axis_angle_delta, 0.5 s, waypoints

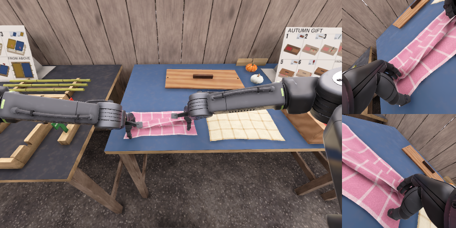R 530 -71 18, -4 0 -100, 100 4 -4, 50, tips 12 8 104, 18 70 105, 3 70 105, -11 71 102, -24 73 92. L 488 163 19, -5 0 -100, -100 -4 5, 50, tips 12 -8 105, 18 -71 105, 3 -71 105, -11 -71 102, -23 -73 92. Base. Head 0 46. Camera 135 0 482, 69 0 -72, 0 -100 0

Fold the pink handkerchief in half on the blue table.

right position: -1.9 -0.2 0.0; gripper: 5.0; thumb: 0.0 0.0 0.0; index: 0.0 0.0 0.0; middle: 0.0 0.0 0.0; ring: 0.0 0.0 0.0; little: 0.1 -0.1 0.0
left position: -1.4 -0.1 0.0; gripper: 5.0; thumb: 0.0 0.0 0.0; index: 0.0 0.0 0.0; middle: 0.0 0.0 0.0; ring: 0.0 0.0 0.0; little: 0.0 0.0 0.0
